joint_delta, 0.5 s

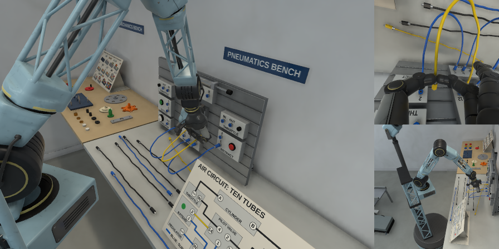R joints 47 31 25 121 -41 13 -52, 645 -270 221, 34 -9 -94, 44 90 7, 0, tips 0 -13 159, 30 94 177, 0 8 161, -30 94 176. Torso joints 602. Base. Camera -202 -471 769, 84 25 -49, 31 -95 5

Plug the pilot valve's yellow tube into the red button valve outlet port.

R422521369494385403641501t500517488i500500500m500473480r500501500 B500500500
